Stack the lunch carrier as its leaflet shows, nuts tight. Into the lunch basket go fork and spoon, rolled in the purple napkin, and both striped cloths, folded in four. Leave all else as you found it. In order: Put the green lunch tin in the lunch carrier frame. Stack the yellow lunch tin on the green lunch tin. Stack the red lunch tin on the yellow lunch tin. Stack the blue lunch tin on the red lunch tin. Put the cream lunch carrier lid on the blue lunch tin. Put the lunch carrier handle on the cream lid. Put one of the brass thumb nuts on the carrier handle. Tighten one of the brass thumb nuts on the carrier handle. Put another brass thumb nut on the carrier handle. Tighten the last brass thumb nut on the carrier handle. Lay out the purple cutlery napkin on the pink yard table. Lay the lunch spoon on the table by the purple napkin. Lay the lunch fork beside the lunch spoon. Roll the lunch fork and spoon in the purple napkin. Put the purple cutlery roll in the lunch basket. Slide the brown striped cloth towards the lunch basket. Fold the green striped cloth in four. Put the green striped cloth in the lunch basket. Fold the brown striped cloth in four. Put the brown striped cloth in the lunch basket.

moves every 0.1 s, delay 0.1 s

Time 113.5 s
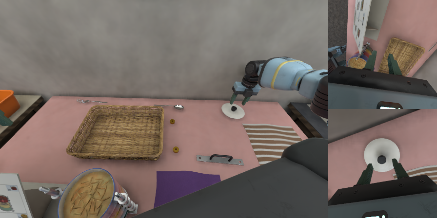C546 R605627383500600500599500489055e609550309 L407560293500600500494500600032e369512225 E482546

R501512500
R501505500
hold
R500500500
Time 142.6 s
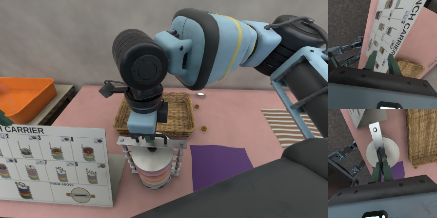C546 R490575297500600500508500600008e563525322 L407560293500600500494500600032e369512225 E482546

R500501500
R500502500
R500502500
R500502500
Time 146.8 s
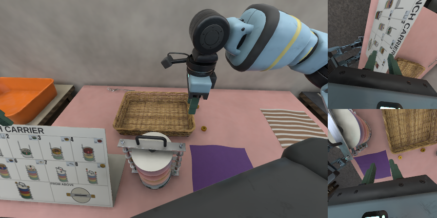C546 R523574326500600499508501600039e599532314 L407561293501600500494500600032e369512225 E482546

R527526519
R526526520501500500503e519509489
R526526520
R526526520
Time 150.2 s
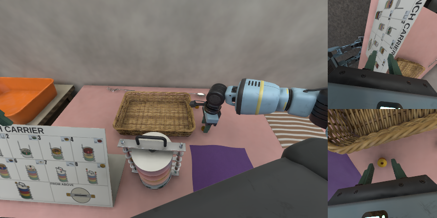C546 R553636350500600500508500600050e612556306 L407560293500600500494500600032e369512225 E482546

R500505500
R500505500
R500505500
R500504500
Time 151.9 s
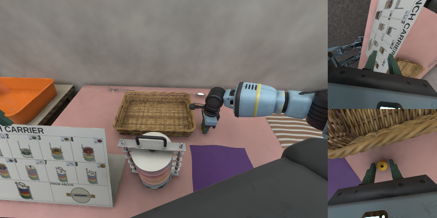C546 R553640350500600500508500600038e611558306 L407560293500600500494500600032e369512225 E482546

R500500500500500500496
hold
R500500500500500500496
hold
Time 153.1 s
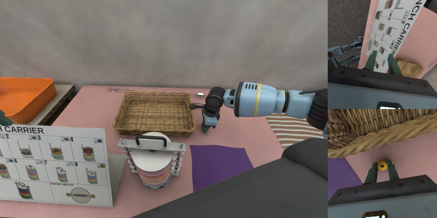C546 R553639350500600500508500600027e611557306 L407560293500600500494500600032e369512225 E482546

R502466500
R501460500
R500459499
R493461496
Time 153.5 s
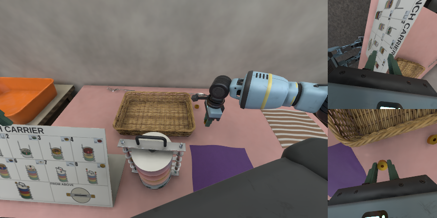C546 R554624350500600500508500600027e614552305 L407560293500600500494500600032e369512225 E482546

R487464492e498486503
R480466489e492486507
R475468488e489488509
R473469487
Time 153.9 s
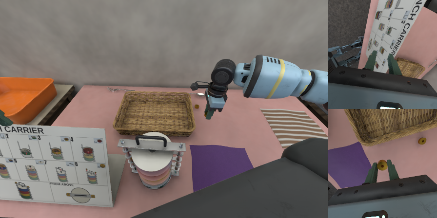C546 R549608347500600500508500600027e614546306 L407560293500600500494500600032e369512225 E482546

R474470487
R474469487
R474469486
R473469486
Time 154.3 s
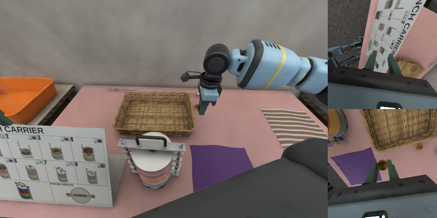C546 R537594341500600500508500600027e608541310 L407560293500600500494500600032e369512225 E482546

R473470487
R474470487500499500500e480483509
R474471486
R471475485
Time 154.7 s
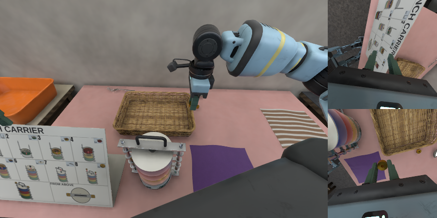C546 R525581335500600500507500600027e599535315 L407560293500600500494500600032e369512225 E482546

R469481483
R467486481
R465490478
R464493477e466491507
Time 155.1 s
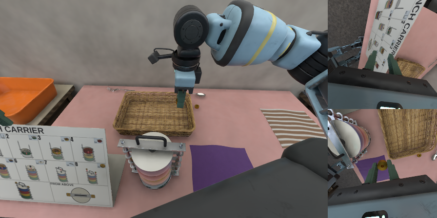C546 R511572328500600500507500600027e587530319 L407560293500600500494500600032e369512225 E482546

R464493478e466489505
R465493478e465489503
R464493478
R464493477
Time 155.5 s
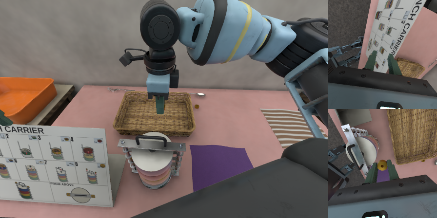C546 R495568318500600500507500600027e572525321 L407560293500600500494500600032e369512225 E482546

R464493477
R465495478
R467498478
R473504480e472496495
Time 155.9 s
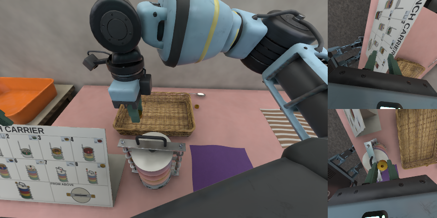C546 R479566308500600500507500600027e555523321 L407561293500600500494500600032e369512225 E482546

R480509483
R486510487
R491508491
R496505495
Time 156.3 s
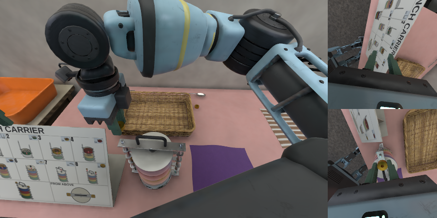C546 R470569300500600500507500600027e544522319 L407560293500600500494500600032e369512225 E482546

R499502498499500500500
hold
hold
R500505500
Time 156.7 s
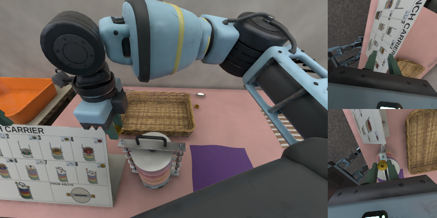C546 R468570299500600500507500600027e543523319 L407560293500600500494500600032e369512225 E482546

R500510501
R501513501
R501513501
R500513500
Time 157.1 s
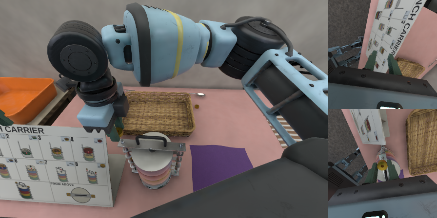C546 R469574299500600500507500600027e543525320 L407560293500600500494500600032e369512225 E482546

R500511500
R500507500
hold
hold
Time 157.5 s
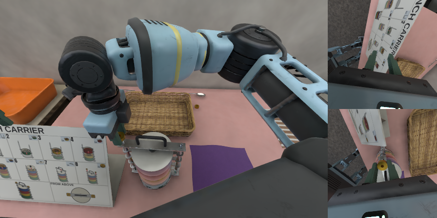C546 R469578299500600500507500600027e543528320 L407560293500600500494500600032e369512225 E482546

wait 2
R500501500
R500502501
R500502500
R500502500
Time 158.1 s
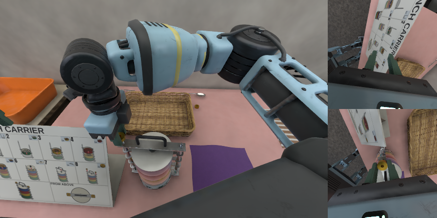C546 R469579300500600500507500600027e543528320 L407560293500600500494500600032e369512225 E482546

R500502500
R500502500
R500502500
R500502500
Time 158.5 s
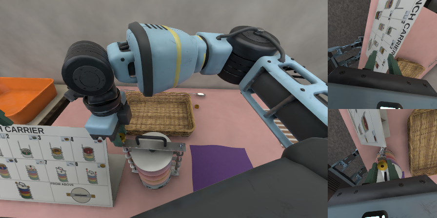C546 R469580299500600500507500600027e543529320 L407560293500600500494500600032e369512225 E482546

R500500500
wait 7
R500501500
R500502500
hold
R500503500500508500500
R500502500500518500500
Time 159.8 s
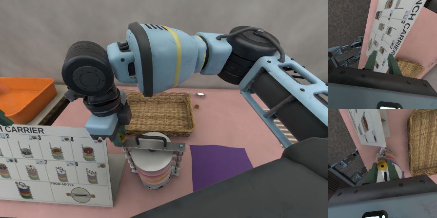C546 R469580300500600500509500600027e543529320 L407560293500600500494500600032e369512225 E482546

R500502500500526500500
R500502500500531500500
R500502499499536500500
R500502499499539500500
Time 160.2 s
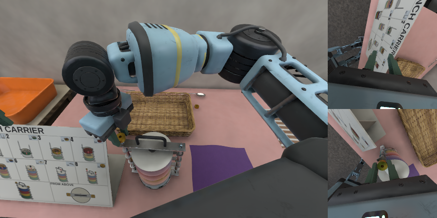C546 R469580300500600500548500588027e543528320 L407560293500600500494500600032e369512225 E482546

R500501500500540500500
R499501500500540500500
R499501500500540500500
R499501500500540500500
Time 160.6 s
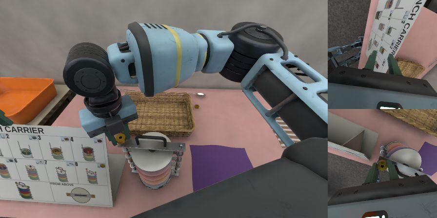C546 R469581299500600500589500545027e544527320 L407560293500600500494500600032e369512225 E482546

R499502500500540500500
R499502500499539500500
R499502500499539500500
R499502500500540500500
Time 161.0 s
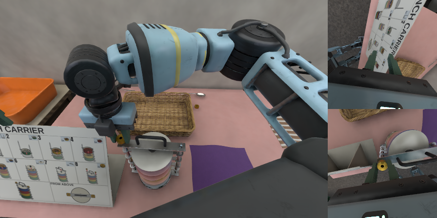C546 R469581299500600499599500486027e544526320 L407560293500600500494500600032e369512225 E482546

R499502500500540500500
R499502500500538500500
R499502500500534500500
R499501500500526500500
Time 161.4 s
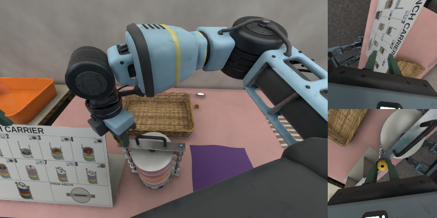C546 R469582299500600499575500434027e544525320 L407560293500600500494500600032e369512225 E482546

R499500500500514500500
R499500500
hold
hold
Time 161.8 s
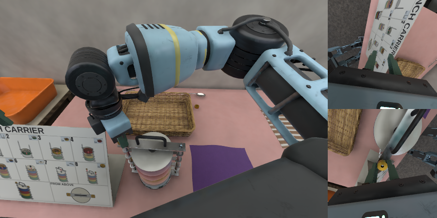C546 R469582299500600499561499421027e543524319 L407560293500600500494500600032e369512225 E482546

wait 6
R500500500500500500515
hold
hold
hold
R500500500
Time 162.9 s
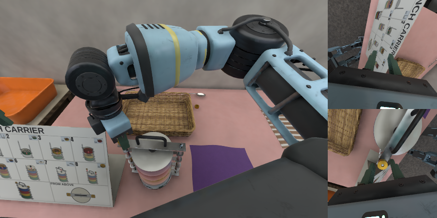C546 R469582299500600499561499421042e544524319 L407560293500600500494500600032e369512225 E482546

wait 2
R500500500500492500500
R500500500500473500500
R500500500500457500500
R500500500500452500500
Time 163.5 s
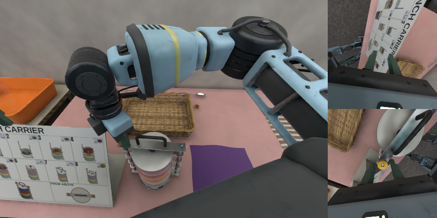C546 R469582299500600500575499433042e544525320 L407560293500600500494500600032e369512225 E482546

R500500500500451501500
R500500501500451501500
R500500501501451500500
R500500500501451500500
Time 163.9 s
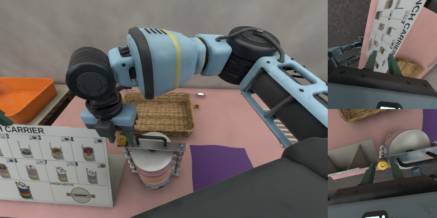C546 R469582299500600500600500501042e543529320 L407560293500600500494500600032e369512225 E482546

R500500499500451500500
R500500500500451500500
R501500501500451500500
R500500500500450501500
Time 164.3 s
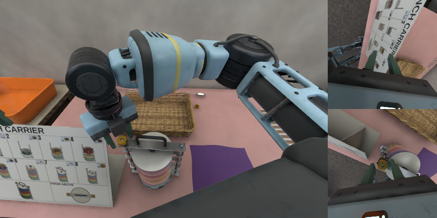C546 R469582300500600500573500569042e543533321 L407560293500600500494500600032e369512225 E482546

R500500500500451501500
R500500500501451500500
R500500500501451500500
R499500500500451500500
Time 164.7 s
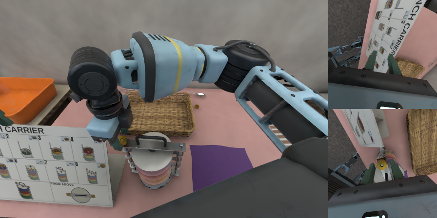C546 R469582300499600500506500600042e543536321 L407560293500600500494500600032e369512225 E482546

R500500500500451500500
R500500500500462500500
R500501500500482500500
hold
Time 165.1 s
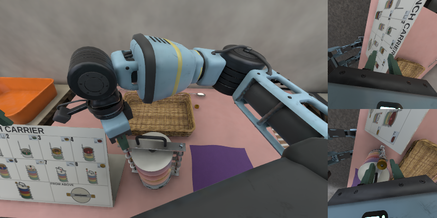C546 R469582299499600500442500581042e543538321 L407560293500600500494500600032e369512225 E482546

R500500500
hold
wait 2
R500500500500500501497
hold
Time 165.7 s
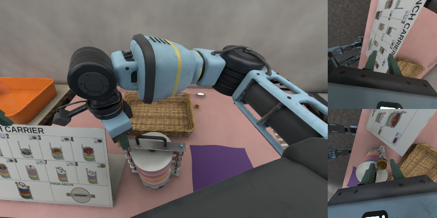C546 R469582299499600500439500579042e543538321 L407560293500600500494500600032e369512225 E482546

R500500500500500500497
hold
R500500500500500500497
hold
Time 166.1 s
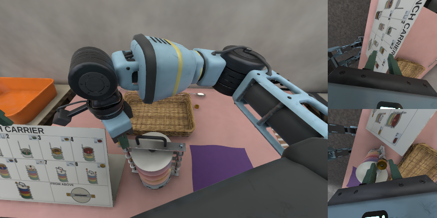C546 R469582299499600500439500579033e543538321 L407560293500600500494500600032e369512225 E482546

R500500500500500500497
hold
R500500500500500500497
hold
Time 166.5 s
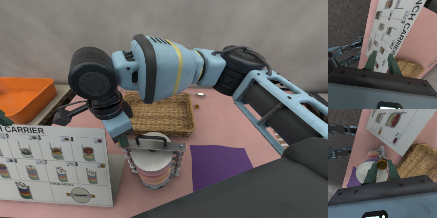C546 R469582299499600500439500579028e543538321 L407560293500600500494500600032e369512225 E482546

R499500501500500500497
hold
R499500501500500500497
R500500500
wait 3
R500500500501503500497
R500500500500510500500
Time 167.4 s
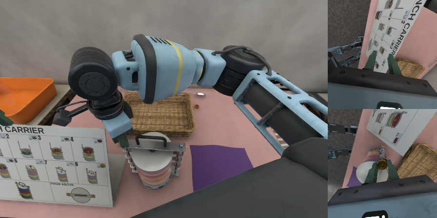C546 R469582299499600500439500579027e543538321 L407560293500600500494500600032e369512225 E482546

R500500500500514500500
R499500500500515500500
R499500500500515500500
R499500500500515500500
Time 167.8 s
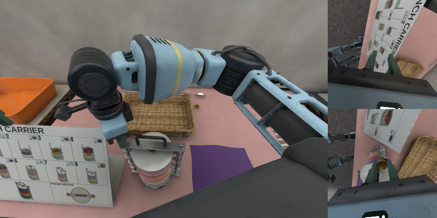C546 R469582299499600500457500590027e543538321 L407560293500600500494500600032e369512225 E482546

R500500500500515500500
R500500500500516500500
R500500500500516500500
R500500500500515500500
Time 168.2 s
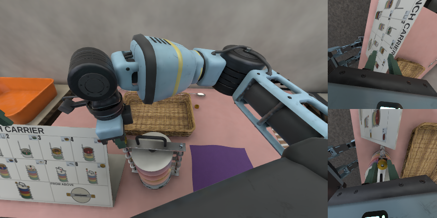C546 R469582299499600500479500598027e543538321 L407560293500600500494500600032e369512225 E482546

R500500500500515500500
R500500500500515500500
R500500500500515500500
R500500500500515500500
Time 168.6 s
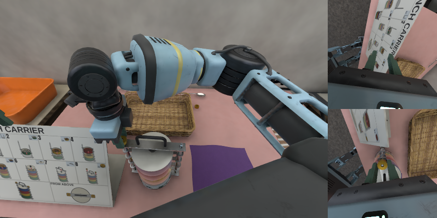C546 R469582299499600501502499600027e543538321 L407560293500600500494500600032e369512225 E482546

R500500500499515500500
R500500500499515500500
R500500500500515500500
R500500500500515500500
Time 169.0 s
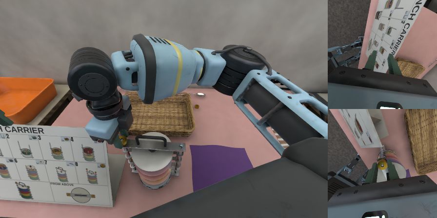C546 R469582299499600500525500597027e543538321 L407560293500600500494500600032e369512225 E482546

R500500500500511500500
R500500500500505500500
hold
hold
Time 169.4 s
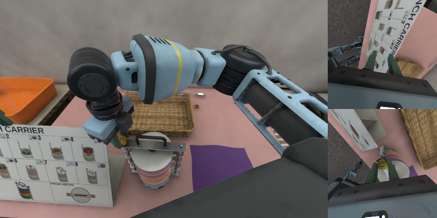C546 R469582299499600501538500593027e543538321 L407560293500600500494500600032e369512225 E482546

R500500500500509500500
R500500500500524500500
R500500500500534500500
R500500500499537500500
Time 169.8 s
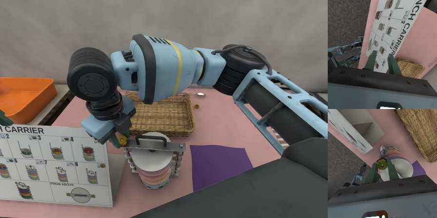C546 R469582299499600501559500581027e543538321 L407560293500600500494500600032e369512225 E482546

R500500500499537500500
R499500500500537500500
R499500500500537499500
R500500500500537500500
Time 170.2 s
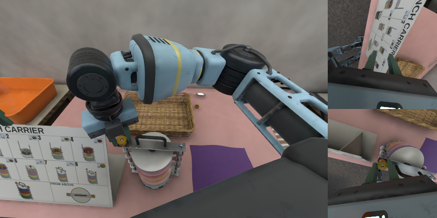C546 R469582299500600501593500537027e543538321 L407560293500600500494500600032e369512225 E482546

R500500500500537500500
R500500500499538500500
R500500500499538500500
R500500500500537500500
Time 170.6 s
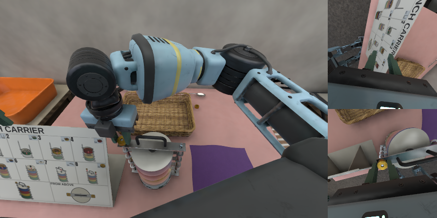C546 R469582299500600500598500481027e543537321 L407560293500600500494500600032e369512225 E482546

R500500500500537500500
R500500500500535500500
R500500500500522500500
hold
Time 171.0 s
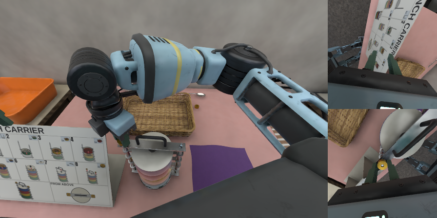C546 R469582299500600500576500435027e543537321 L407560293500600500494500600032e369512225 E482546

hold
hold
R500500500500500500515
hold
hold
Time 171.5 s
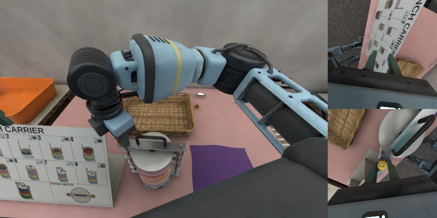C546 R469582299500600500574500433034e543537321 L407560293500600500494500600032e369512225 E482546

hold
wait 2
R500500500500489500500
R500500500500469500500
R500500500500455500500
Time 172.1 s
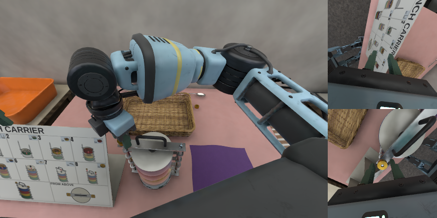C546 R469582299500600500578500438042e543537321 L407560293500600500494500600032e369512225 E482546

R500500500500451501500
R500500500500451501500
R500500500501451500500
R500500500501451500500
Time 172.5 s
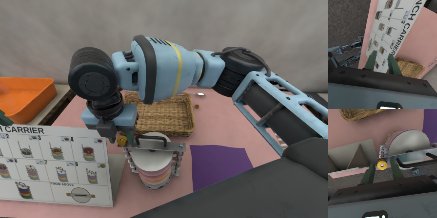C546 R469582299500600499600501503042e543539321 L407560293500600500494500600032e369512225 E482546

R500500500500451500500
R500500500500451500500
R499500500500451500500
R499500500501451501500
